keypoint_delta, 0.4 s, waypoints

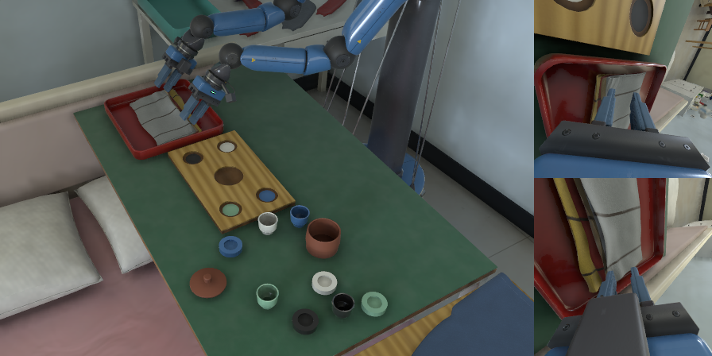R -315 1037 1579, -57 74 -34, -64 -67 -38, 29. L -215 1037 1407, -58 75 -34, -64 -67 -38, 29. Base. Camera 1097, 1 67 74, 100 -2 0

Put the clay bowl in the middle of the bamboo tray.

R509488506508505504500501500 L509488506501501498508505502 B500500500
